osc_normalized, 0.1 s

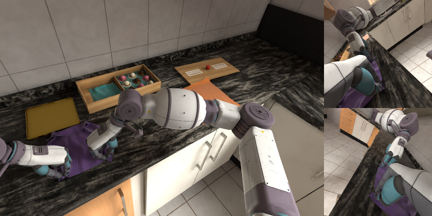R 646 -32 19, 0 0 -100, 10 99 0, 0, tips 22 51 151, 25 65 152, 9 56 78. L 641 126 21, 1 0 -100, -5 100 0, 0, tips 22 -49 153, 24 -69 155, 9 -53 89. Base. Camera 226 -8 662, 61 -38 -70, -47 -88 7

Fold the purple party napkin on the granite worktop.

[0.000, 0.000, 0.000, 0.000, 0.000, 0.000, 1.00, 0.000, 0.000, 0.000, 0.000, 0.000, 0.000, 0.000, 0.000, 0.000, 0.000, 0.000, 0.000, 0.000, 0.000, 0.000, 0.99, 0.000, 0.000, 0.000, 0.000, 0.000, 0.000, 0.000, 0.000, 0.000, 0.000, 0.000, 0.000]
